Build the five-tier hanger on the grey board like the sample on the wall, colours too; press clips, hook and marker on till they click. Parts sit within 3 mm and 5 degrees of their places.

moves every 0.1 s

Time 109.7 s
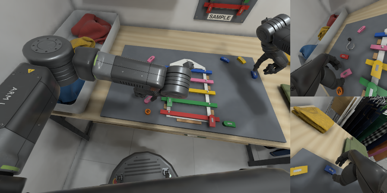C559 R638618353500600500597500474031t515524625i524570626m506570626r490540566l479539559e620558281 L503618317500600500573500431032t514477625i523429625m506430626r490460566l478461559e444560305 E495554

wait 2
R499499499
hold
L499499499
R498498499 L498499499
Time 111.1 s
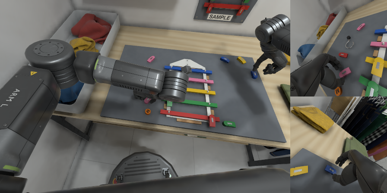C559 R638618353500600500597500474031t515524625i524570626m506570626r490540566l479539559e620558281 L502623317500600500572500431032t514477625i523429625m506430626r490460566l478461559e443562305 E495554

L499514499t501493500i500505500m500506500
L499509499t501493500i500505500
L499504499t500494500i500505500m500506500
Lt500494500i500505500m500506500
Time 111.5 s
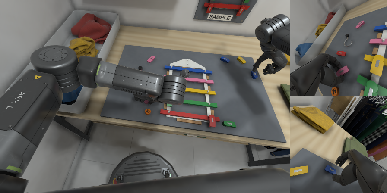C559 R638618353500600500597500474031t515524625i524570626m506570626r490540566l479539559e620558282 L502626317500600500572500431019t515470625i523435626m506436626r490460566l478461559e443566304 E495554

R499499499 Lt500494499i500505500m500506499
Lt500495499i500502500m500503499
Lt500489496i499504498m500505497r500500498l501499499
L499499499t501482494i499507497m500507496r500500497l501500497
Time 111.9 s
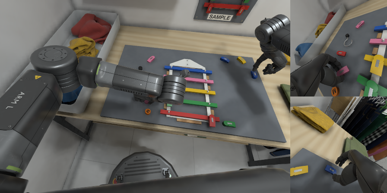C559 R638618353500600500597500474031t515524625i524570626m506570626r490540566l479539559e620558282 L502626317500600500572500431017t515469625i523437625m506438626r490460565l479461559e443566304 E495554

L499495499t501480493i499508497m500508496l501499497
L500489500t501484495i499507498m500507497r500500497
L501480501500505500500t501487496i499506498m499506497r500500497l501500497
L504475504500512500500l500500498
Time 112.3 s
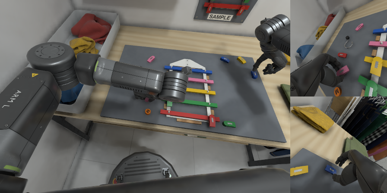C559 R638618353500600500597500474031t515524625i524570626m506570626r490540566l479539559e620558281 L502623317500600500570500429016t515468624i523437625m507438625r490460562l479460556e443564305 E495554

L508477509500522500500r500500497l500500498e495465503
L513483513500532500500m500506498r500500497l500500498e492462502
L515490516500540500500e485473500
L517496517500545499500t501486496m500507498r500499498l500499498e478491499
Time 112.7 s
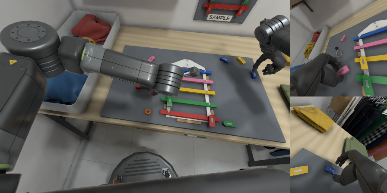C559 R638618354500600500597500474031t515524625i524570626m506570626r490540566l479539559e620558282 L508616324499600499529500404016t515468624i523436625m506437625r490460558l479461553e439552306 E495554

L517499519500547499500t501484495i499508498m500508497
L517500519500548499500t502482494m499509497r500499499
L517499519501547499500r499499499l500499499e479496497
L518499518501546499500
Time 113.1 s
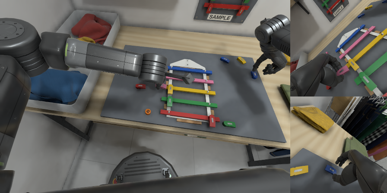C559 R638618353500600500597500474031t515524625i524570626m506570626r490540566l479539559e620558281 L515616330499600499472499404015t515467624i523436625m506438626r490459557l478459552e430550304 E495554

L517499518500545499500i499509497r500499499l500499499
L516499517499543499500
L514498516500539498500
L514498514500535498500t501483494r499498499
